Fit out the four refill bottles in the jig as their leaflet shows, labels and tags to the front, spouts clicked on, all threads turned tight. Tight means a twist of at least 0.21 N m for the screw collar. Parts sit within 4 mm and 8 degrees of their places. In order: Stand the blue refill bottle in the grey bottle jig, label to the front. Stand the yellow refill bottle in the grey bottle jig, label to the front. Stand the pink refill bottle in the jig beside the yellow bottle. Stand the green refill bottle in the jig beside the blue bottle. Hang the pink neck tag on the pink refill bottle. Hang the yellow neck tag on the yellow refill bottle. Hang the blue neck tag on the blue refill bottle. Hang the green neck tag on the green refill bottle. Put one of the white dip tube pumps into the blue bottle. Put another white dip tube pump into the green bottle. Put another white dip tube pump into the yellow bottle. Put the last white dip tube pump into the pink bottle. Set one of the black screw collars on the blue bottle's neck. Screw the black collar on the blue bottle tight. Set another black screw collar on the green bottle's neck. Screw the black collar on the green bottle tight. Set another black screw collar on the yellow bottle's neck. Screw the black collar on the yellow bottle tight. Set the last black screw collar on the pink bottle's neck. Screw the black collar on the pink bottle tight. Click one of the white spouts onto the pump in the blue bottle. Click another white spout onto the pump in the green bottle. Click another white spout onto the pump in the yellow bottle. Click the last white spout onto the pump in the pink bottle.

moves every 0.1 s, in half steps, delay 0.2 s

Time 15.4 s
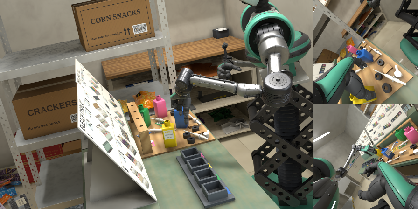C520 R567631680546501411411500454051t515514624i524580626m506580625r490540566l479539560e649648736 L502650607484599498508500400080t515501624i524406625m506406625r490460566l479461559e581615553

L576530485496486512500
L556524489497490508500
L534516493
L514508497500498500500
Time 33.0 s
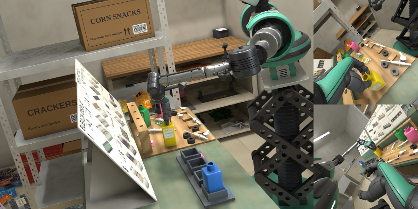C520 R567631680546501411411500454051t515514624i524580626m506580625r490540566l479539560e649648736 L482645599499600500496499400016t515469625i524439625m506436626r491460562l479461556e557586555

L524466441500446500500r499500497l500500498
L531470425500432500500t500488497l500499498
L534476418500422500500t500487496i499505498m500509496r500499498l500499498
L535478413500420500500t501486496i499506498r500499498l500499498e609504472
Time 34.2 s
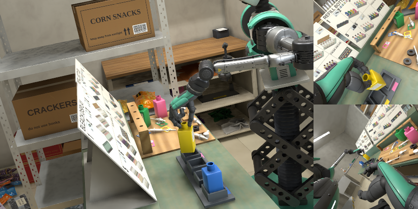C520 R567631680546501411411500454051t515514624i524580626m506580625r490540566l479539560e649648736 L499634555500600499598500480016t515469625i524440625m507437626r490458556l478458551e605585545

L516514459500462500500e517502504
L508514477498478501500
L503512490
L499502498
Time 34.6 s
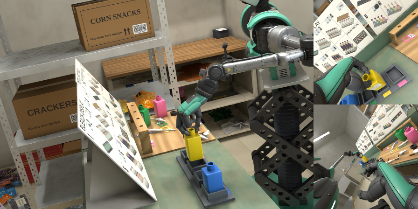C520 R567631680546501411411500454051t515514624i524580626m506580625r490540566l479539560e649648736 L504637544500600499599500516016t515469625i524440625m507437626r490458556l478458551e612584547

L500502500499500498500
hold
hold
hold
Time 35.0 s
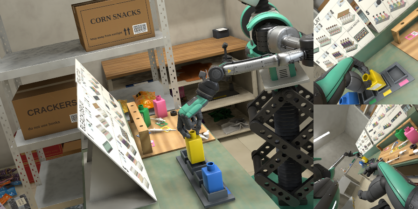C520 R567631680546501411411500454051t515514624i524580626m506580625r490540566l479539560e649648736 L504638543501600499598500517016t515469625i524440625m507437626r490458556l478458551e612584547

L501504502
L501510502
L503514501498500501500
L503520501
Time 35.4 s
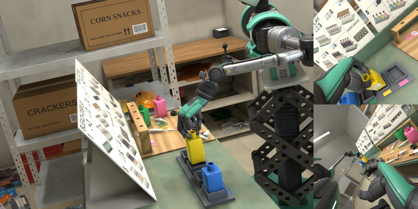C520 R567631680546501411411500454051t515514624i524580626m506580625r490540566l479539560e649648736 L504638543501600499598499517016t515469625i524440625m507437626r490458556l478458551e612584547

L503524501
L501528502
L500530500
L498524501
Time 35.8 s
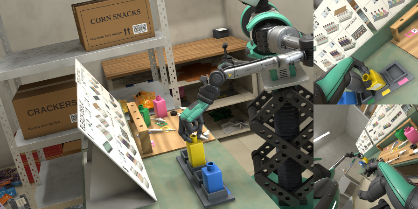C520 R567631680546501411411500454051t515514624i524580626m506580625r490540566l479539560e649648736 L504643543501600498598500517016t515469625i524440625m507437626r490458556l478458551e612584547

L500516500
L500506500
hold
L500500500
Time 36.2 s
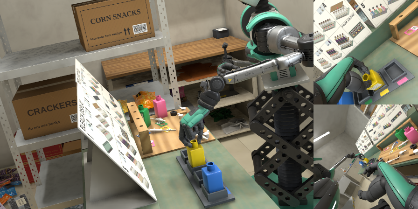C520 R567631680546501411411500454051t515514624i524580626m506580625r490540566l479539560e649648736 L504647543501600498598500517016t515469625i524440625m507437626r490458556l478458551e611584546

hold
Lt500486496
Lt500493498i500503499m500504498
L500502500t501500500i500499500m500501500
Lt500501500m500499500
L500500500t500501500i500498500m500498500
Lt500502500i500498500m500498500
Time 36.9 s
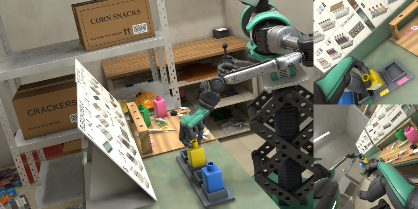C520 R567631680546501411411500454051t515514624i524580626m506580625r490540566l479539560e649648736 L504648543500600498598500518019t516471625i524438625m507436626r490458556l478458551e611584546

L500500500t500502500i500497500m500497500
L501498502t500507500i500491500m500493500r500500503l500501503
L500492504t500512499i500486500m500488499r500501504
L497484519500504500500t500513499i500486500m500488499r500503504l501502506
L492480540500510500500r500501505l500501503
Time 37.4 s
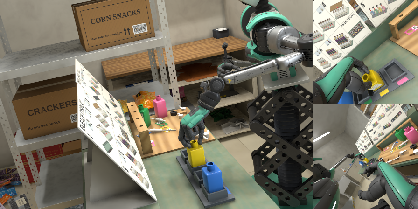C520 R567631680546501411411500454051t515514624i524580626m506580625r490540566l479539560e649648736 L504647544501600498598500518029t515476625i524432625m507430626r490458558l478459552e611583546

L484482569500516500500t500504500l500500503
L479486594500522500500r500500504l500500502e476504494
L475490617500526500500e463510493
L471492628500528500500r500500502
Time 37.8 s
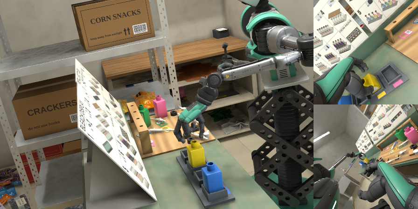C520 R567631680546501411411500454051t515514624i524580626m506580625r490540566l479539560e649648736 L502644551500600497599500512051t515486624i524421625m507420625r490459563l478460557e610583546

L471496634502530499500l501500501
L471494634502530499500r500500501
L471494634502530499500
L473494633500530500500l500501501
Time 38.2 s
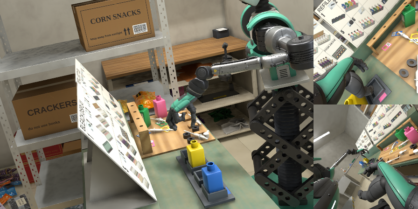C520 R567631680546501411411500454051t515514624i524580626m506580625r490540566l479539560e649648736 L496643575500600497600500493051t515486624i524421625m507420625r490460565l478460558e600584545

L473494633501532502500
L473496633501532502500
L471496632502530499500
L471496634502530499500e391504541
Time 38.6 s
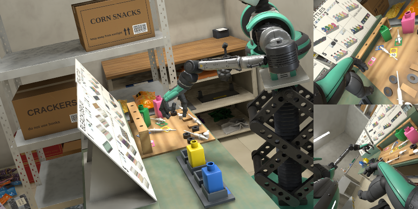C520 R567631680546501411411500454051t515514624i524580626m506580625r490540566l479539560e649648736 L490642602499600497596500471051t515486624i524421625m507420625r490460566l479461559e582585546

L473496633502530499500e393500551
L473494633500530500500e398498558
L473496633500530500500e402500567
L473494633503530501500
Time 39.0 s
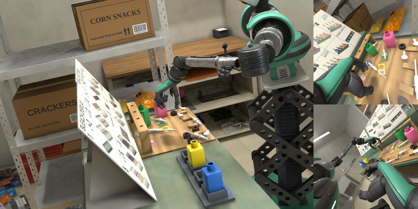C520 R567631680546501411411500454051t515514624i524580626m506580625r490540566l479539560e649648736 L484641629500600498588499452051t515486624i524421625m507420625r490460566l479461560e560586553

L472494631503530501500
L472494631502530499500
L472494625501528502500
L475496611501526502500e445500589
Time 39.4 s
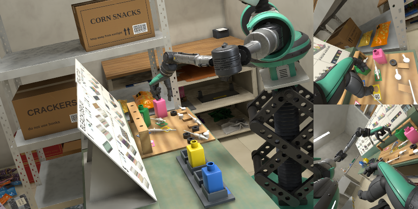C520 R567631680546501411411500454051t515514624i524580626m506580625r490540566l479539560e649648736 L478640659500600498574499432051t515486624i524421625m507420625r490460566l479461560e537586573

L480498585501520502500e461498571
L487496559503514501500
L491498532
L496498512
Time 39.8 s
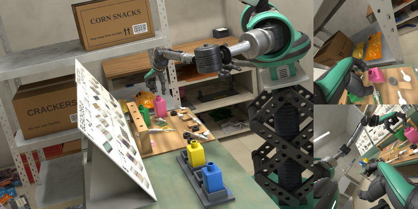C520 R567631680546501411411500454051t515514624i524580626m506580625r490540566l479539560e649648736 L473639679500600497562498422051t515486624i524421625m507420625r490460566l479461560e529586586

hold
hold
hold
hold
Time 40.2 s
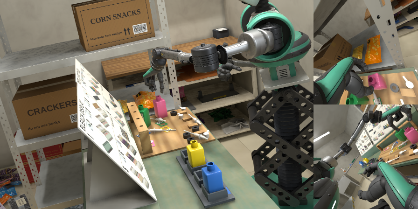C520 R567631680546501411411500454051t515514624i524580626m506580625r490540566l479539560e649648736 L472639683499600499560499420051t515486624i524421625m507420625r490460566l479461560e527587590

hold
hold
L502500499
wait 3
L499520498t500495500i500505500m499505500
L497540497
L497548497t500495500i500505500
L497536499t500496500i500505500m500504500
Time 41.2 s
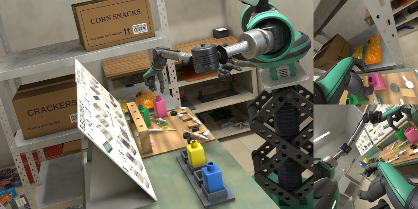C520 R567631680546501411411500454051t515514624i524580626m506580625r490540566l479539560e649648736 L472640683499600499560499420049t515486624i524421625m507421625r490460566l479461560e527587590

L500522500t500496500i500505500m500504500
Lt500496500i500505500m500504500
Lt499496500i500505500m500504500
Lt499496500i500505500m500504500
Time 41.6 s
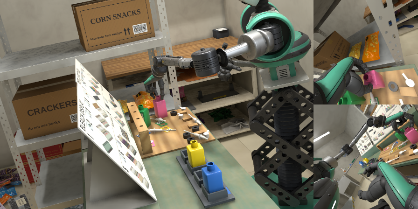C520 R567631680546501411411500454051t515514624i524580626m506580625r490540566l479539560e649648736 L472648682500600498560499420037t516480624i524428625m506427625r490460566l479461560e527591590

Lt500496500i500505500m500504500
Lt500495500i500505500m500504500
Lt500495500i500505500m500504500
Lt500495500i500505500m500504500
